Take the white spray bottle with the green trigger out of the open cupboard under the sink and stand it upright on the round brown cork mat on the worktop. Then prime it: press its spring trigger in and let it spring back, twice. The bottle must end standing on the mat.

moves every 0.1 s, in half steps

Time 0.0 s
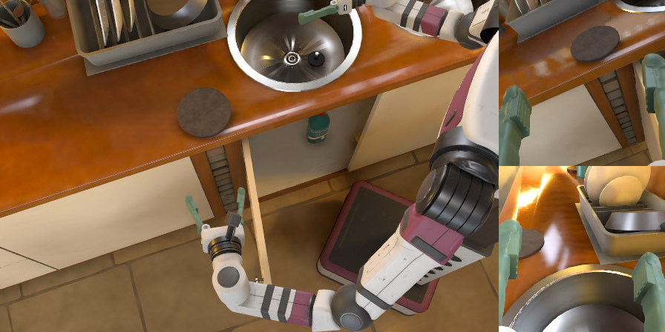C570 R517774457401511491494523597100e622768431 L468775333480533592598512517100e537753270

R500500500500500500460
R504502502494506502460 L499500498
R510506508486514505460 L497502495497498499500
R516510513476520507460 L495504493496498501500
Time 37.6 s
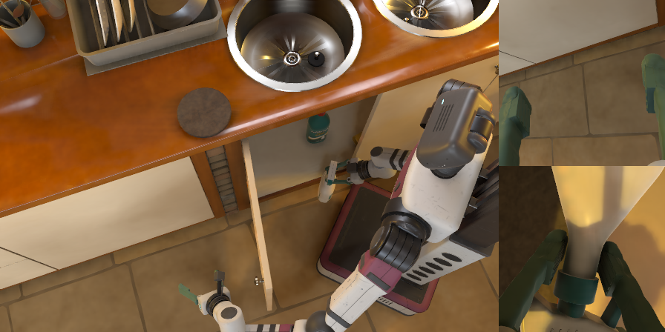C570 R552952403415553505495500400028e630872385 L445888300450566557586532539100e531845264

R500460500e501462497 L500462500e498462501
R500454500e503458491 L502456499e501458497
R500446500e505456482 L502450499e501456494
R502448499e504456485 L503452501e501458497
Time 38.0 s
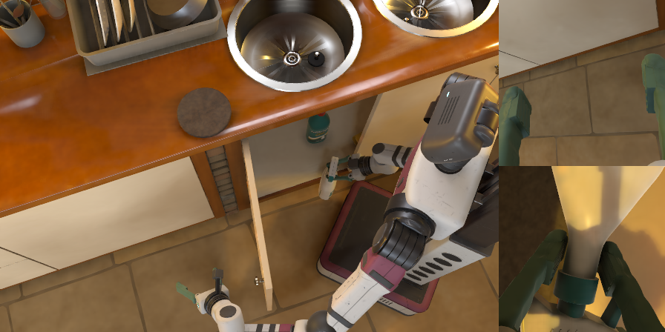C570 R551942403415553504495500400028e630863383 L445878300450566557586532539100e531836264

R502456499e502458496 L501460502e500460500
R500460500e500460500 L500462500e499462503
R501460502e500460500 L500462500e498462501
R502458499e501460497 L502460499e500460500
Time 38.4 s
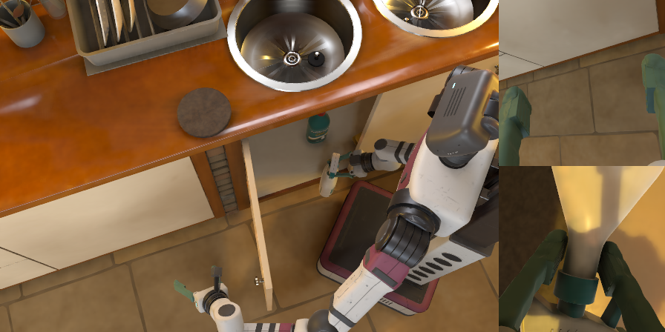C570 R551933403415553505495500400028e630854383 L445869301450566557587532539100e531827264

R502456499e501458494 L502458499e500460500
R502458499e501460497 L502460499e498460501
R500458500e501460497 L500460500e498460501
R501458502e501460497 L500460500e498462501
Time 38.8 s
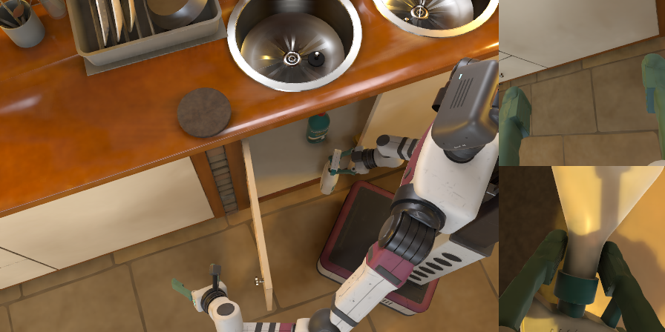C570 R551924403415553505495500400028e630845383 L445860301450566557587532539100e531818264

R502458499e501460497 L500460500e500462500
R502460499e502460499 L502462499e500462500
R502460499e500460500 L502462499e500462500
R501460502e500460500 L502462499e499462503
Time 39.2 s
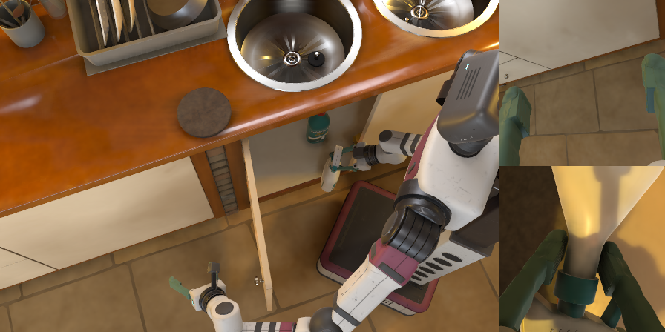C570 R551916403415553505495500400028e630837383 L445851300450566557586532539100e531810264

R501456502e501458494 L500458500e500460500
R502456499e501460494 L500458500e500460500
R502458499e501460497 L502460499e500462500
R502460499e500460500 L502462499e501462502
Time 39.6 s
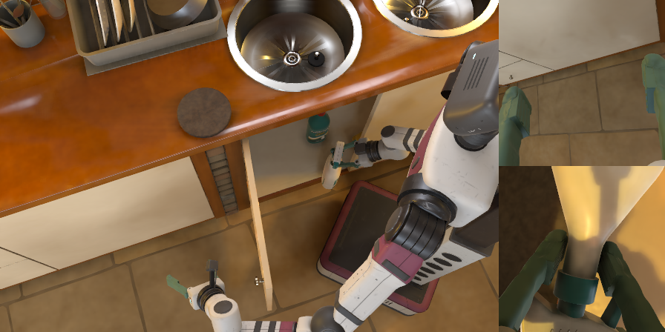C570 R551907403415553505494500400028e630828383 L445842300450566557587532539100e531801264

R500460500e500460500 L500462500e499462503
R502458499e501460497 L500460500e498462501
R503458501e501460497 L502462499e500462500
R502458499e502460496 L502460499e500460500
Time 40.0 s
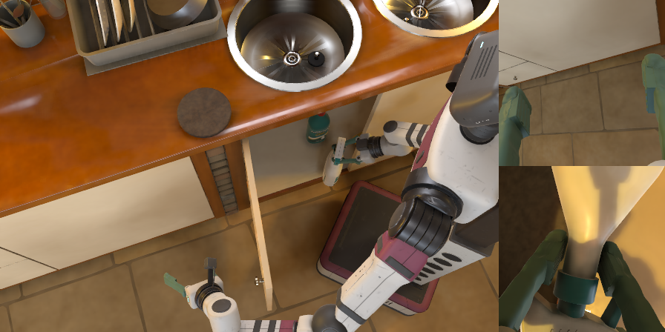C570 R552898403415553505495500400028e630819383 L445834300450566557587532539100e531792264

R500460500e499460498 L502462499e500462500
R502460499e501460497 L500460500e500462500
R503458501e502460496 L501460502e500462500
R502458499e501460497 L503460501e500462500
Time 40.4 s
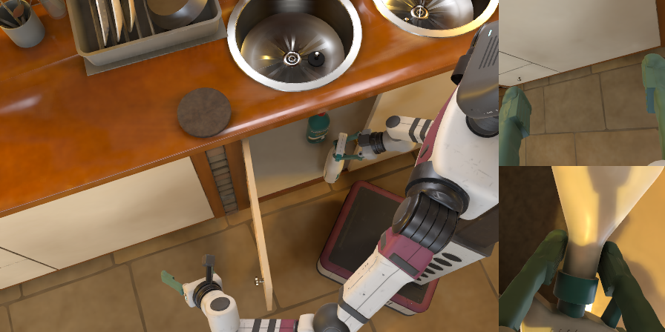C570 R552889403415553505495500400028e630811383 L445825301450566557587532539100e531783264

R500458500e501460497 L502460499e500460500
R500460500e500460500 L501462497e498462501
R502460499e501460497 L502462499e498462501
R503458501e502460496 L500462500e500462500
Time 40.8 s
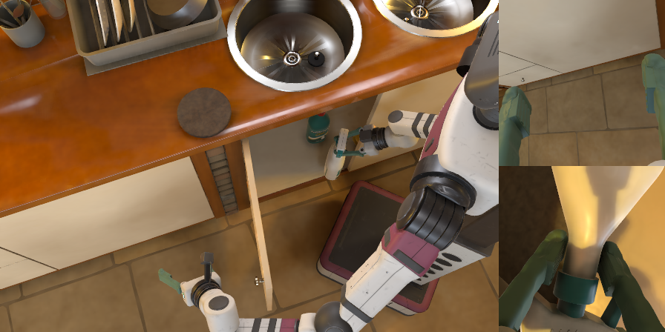C570 R551881403415553505495500400028e630802383 L445817301450566557587532539100e531775264

R503460501e502460499 L502464499e499462503
R502462499e499460503 L502464499e499462503
R502464499e499462506 L502466499e499462503
R502470499e497464509 L500470500e499466506
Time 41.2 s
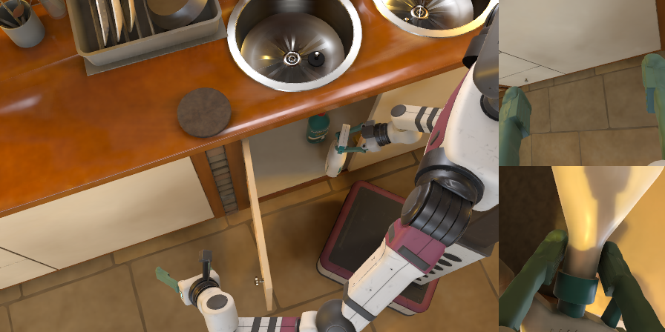C570 R551873403415553505494500400028e630793384 L445809300450566557587532539100e531766264

R502478499e497474507 L500478500e498476504
R503486501e498486504 L500486500e500486500
R503492501
hold
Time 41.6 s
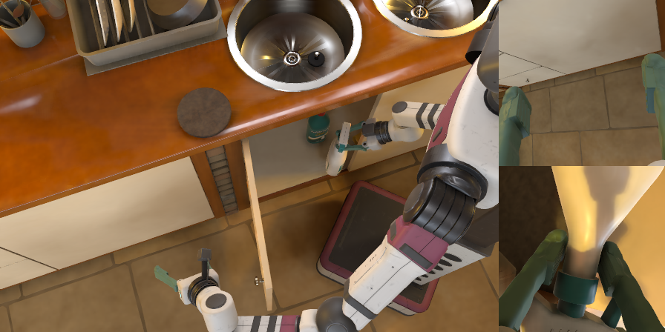C570 R552871403415553505495500400028e630790385 L445807301450566557586532539100e531763265

L502498499
hold
hold
R521486495499490503500
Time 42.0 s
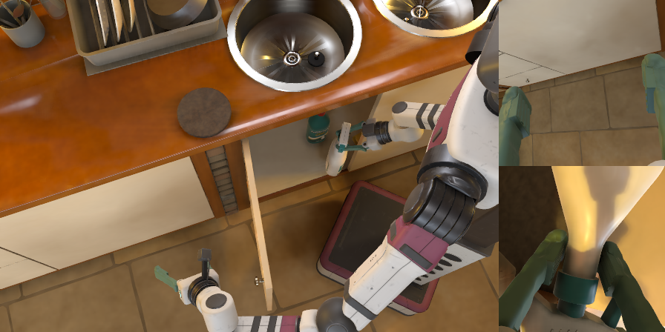C570 R552871403415552504496500400028e630790385 L445807301450566557586532539100e531763265

R543474492501480504500
R561462487501474504500
R570450481501468504500
R575434475499462503500
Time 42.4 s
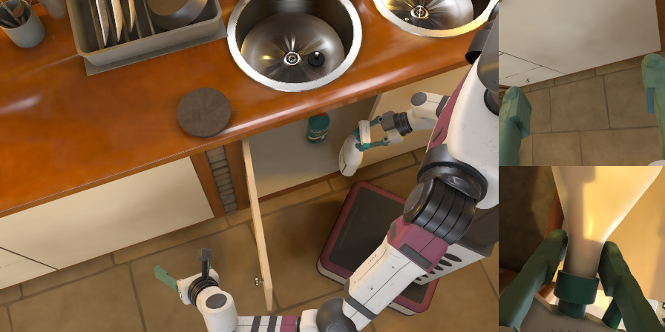C570 R566862400415551484518499402028e641787383 L445807301450566557586532539100e531763265

R573420472501460502500
R563410469502458503500
R552404467502456503500
R540400463501456502500
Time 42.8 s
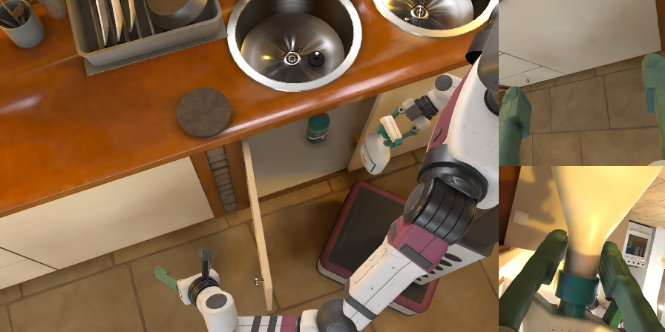C570 R580842393426552458549500413028e655779379 L445807301450566557586532539100e531763265

R528396459498458501500
R511392456495462503500
R493394458492464506500
R468400471490460507500
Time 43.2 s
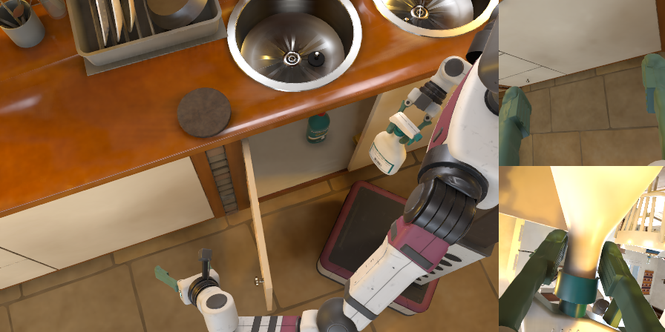C570 R582820384442550436573497431027e657777376 L445807300450566557586532539100e531763265

R444406485491458508500
R425418503496462508500
R412430517499470506500
R410432521501478504500
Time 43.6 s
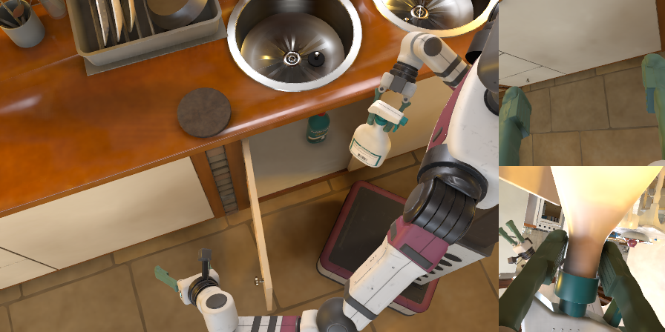C570 R565803386460547421588497453027e639789390 L445807301450566557586532539100e531763265

R413428518501484504500
R417420510499492506500
R423416504499496506500
R425414500496498505500
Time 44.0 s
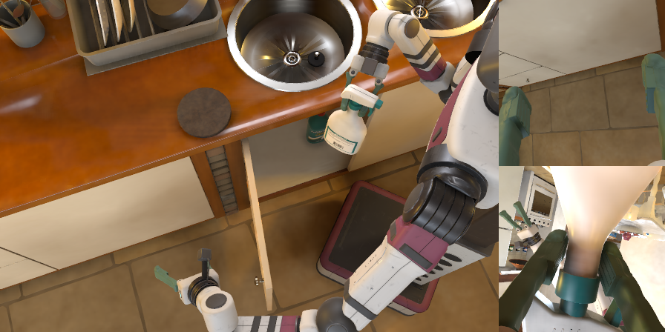C570 R547786388465546419592499460027e616792404 L445807301450566557586532539100e531763265

R425416500
R422420503
R417424506499504503500
R411432508503506501500
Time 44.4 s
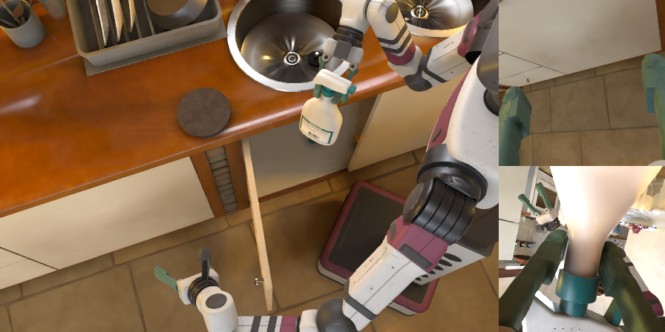C570 R529770388464546418591498459027e594788413 L445807301450566557586532539100e531763265

R406440511506506501500
R402448516507508500500
R399456518507512500500
R397464520504514499500
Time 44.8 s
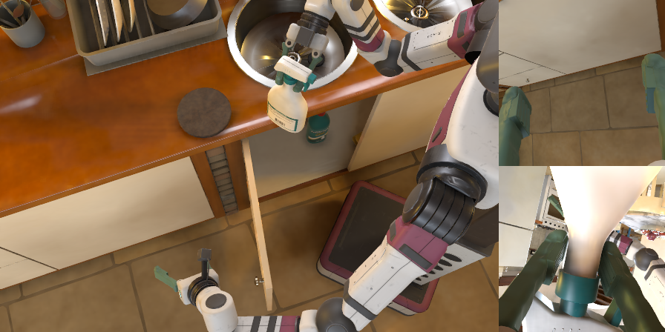C570 R506760391460550423589499454027e573776418 L444807301450566557586532539100e531763265

R397468520503516501500
R394476522503520501500
R392486523500522500500
R392498526500524500500
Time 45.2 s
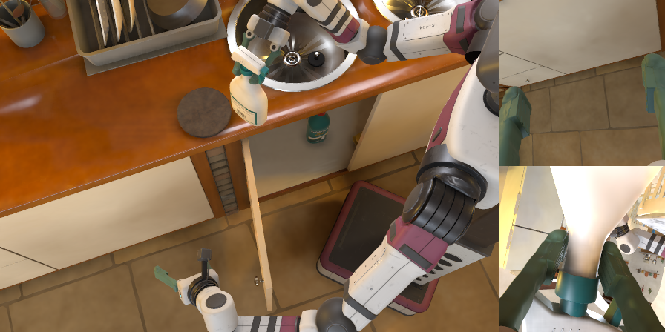C570 R482756395451551429582499443027e561763419 L444807301450566557586532539100e531763265

R393506527501526502500
R397518527501528502500
R405530524501528502500
R421538520501528502500
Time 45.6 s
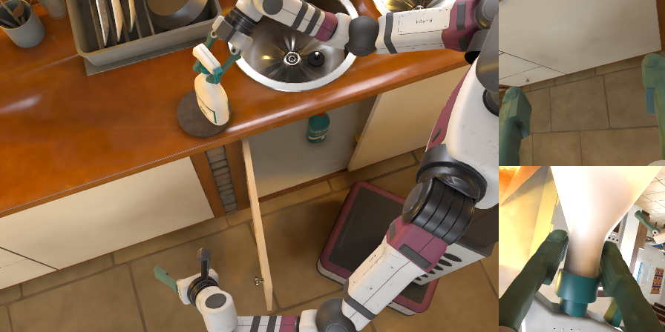C570 R459762400438550440569499428027e552752417 L444807301450566557586532539100e531763265

R441542516501526502500
R463540513503520501500
R478530510503514501500
R492514506
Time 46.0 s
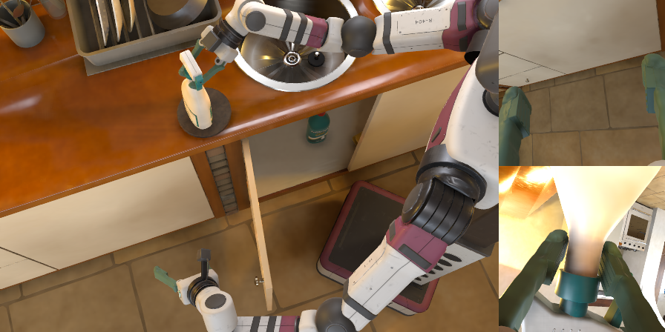C570 R450771402431551449559500419027e549747414 L444807300450566557587532539100e531763265

hold
R505496504
R504496502500500500500
hold
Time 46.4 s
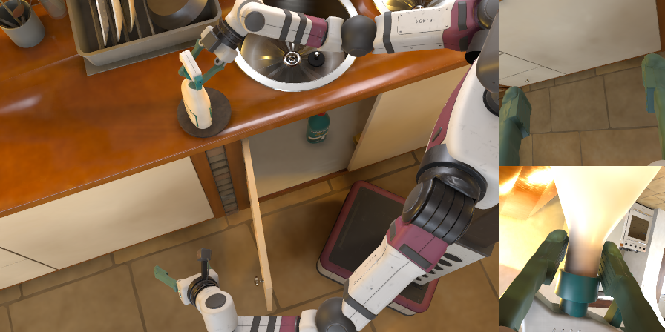C570 R450771402431551449559500419027e549746414 L444807301450566557587532539100e531763265

hold
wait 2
R504492499
hold
hold
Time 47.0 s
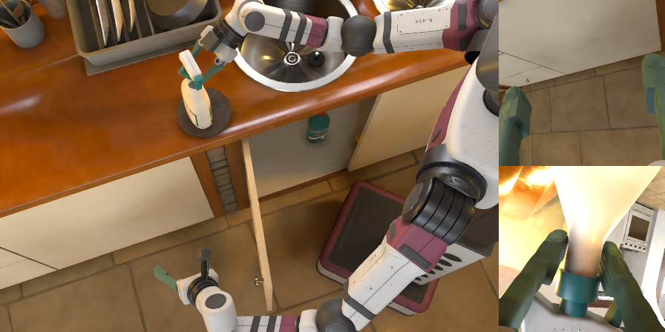C570 R450771402431551449559500419027e549746414 L444807301450566557587532539100e531763265

R504494499
hold
hold
R504496499
R507498503502500499500
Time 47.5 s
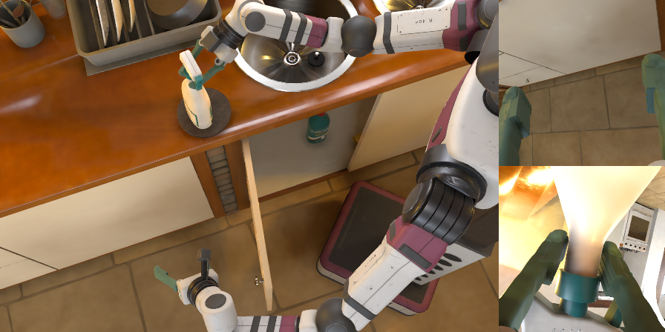C570 R450771402431551449559500419027e549747414 L444807301450566557587532539100e531763265

R508500504503500498500
R508502504503500498500
R508506504
R505510504501500497500
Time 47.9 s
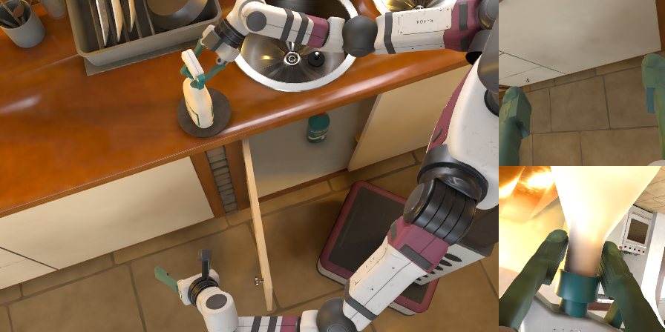C570 R452771403431553450559500419027e549747414 L445807300450566557586532539100e531763265

R501496502500500500500
hold
R499496498500500500500
hold
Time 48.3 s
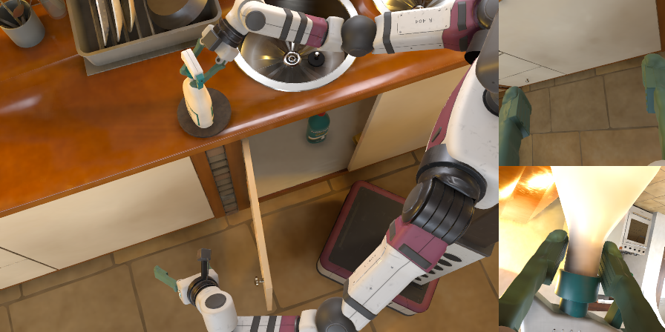C570 R451771403432553450559500419027e549747414 L444807301450566557587531539100e531763265

hold
R504496499
R503500501502500499513
hold
